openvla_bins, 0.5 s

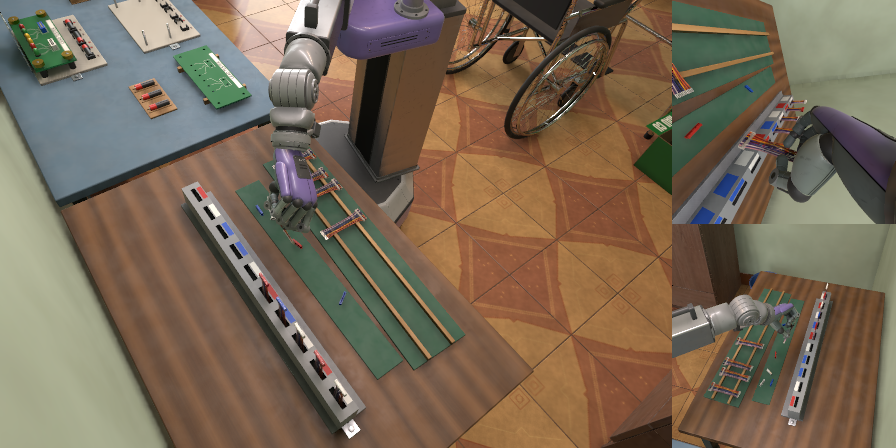R -103 3 798, -55 73 40, 61 68 -41, 0, tips 18 33 104, 18 61 104, 7 35 81, -8 30 74, -17 32 66. Base. Camera 1593, 7 -58 -81

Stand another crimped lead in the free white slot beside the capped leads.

97 155 113 87 82 153 0 128 128 128 128 128 128 128 128 128 128 128 128 128 128 128 128 128 128
